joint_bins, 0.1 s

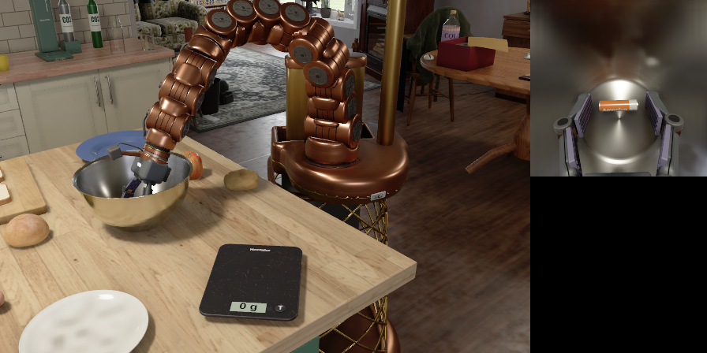R joints 32 8 28 24 -85 12 -134, 428 -510 29, 32 -42 -85, -80 -60 0, 66. Torso joints 576. Camera 1441 -211 586, -91 1 -43, 2 100 -2

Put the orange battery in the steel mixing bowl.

125 125 129 127 134 131 121 176 128
